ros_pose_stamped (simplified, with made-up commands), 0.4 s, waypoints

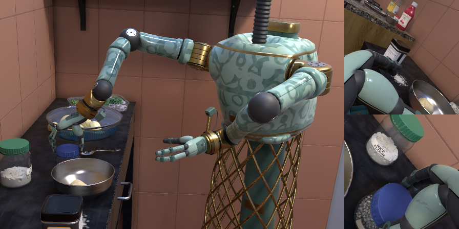R 467 -359 69, 0 0 -100, 71 -71 0, 58, tips 13 5 105, 18 75 105, 3 76 105. L 373 -81 131, 49 -86 -17, -87 -50 0, 81, tips 13 10 103, 18 -89 104, 3 -90 105. Camera 1154 561 559, -74 -59 -31, -63 77 6
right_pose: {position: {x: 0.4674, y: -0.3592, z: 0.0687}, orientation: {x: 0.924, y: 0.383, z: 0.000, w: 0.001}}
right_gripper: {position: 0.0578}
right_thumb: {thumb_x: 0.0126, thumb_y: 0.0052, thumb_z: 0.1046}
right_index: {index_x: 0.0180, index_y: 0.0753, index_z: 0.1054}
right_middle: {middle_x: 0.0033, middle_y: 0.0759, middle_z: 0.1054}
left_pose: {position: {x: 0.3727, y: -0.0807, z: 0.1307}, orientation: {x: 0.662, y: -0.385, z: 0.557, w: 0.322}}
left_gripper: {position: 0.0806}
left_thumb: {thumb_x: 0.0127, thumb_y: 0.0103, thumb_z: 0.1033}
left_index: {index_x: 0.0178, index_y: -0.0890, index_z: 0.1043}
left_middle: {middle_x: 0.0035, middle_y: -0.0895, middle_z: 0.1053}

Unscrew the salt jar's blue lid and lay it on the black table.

right_pose: {position: {x: 0.4675, y: -0.3590, z: 0.0719}, orientation: {x: 0.925, y: 0.379, z: 0.000, w: 0.001}}
right_gripper: {position: 0.0428}
right_thumb: {thumb_x: 0.0153, thumb_y: 0.0389, thumb_z: 0.0977}
right_index: {index_x: 0.0170, index_y: 0.0523, index_z: 0.1024}
right_middle: {middle_x: 0.0033, middle_y: 0.0629, middle_z: 0.1033}
left_pose: {position: {x: 0.3726, y: -0.0806, z: 0.1307}, orientation: {x: 0.662, y: -0.385, z: 0.557, w: 0.322}}
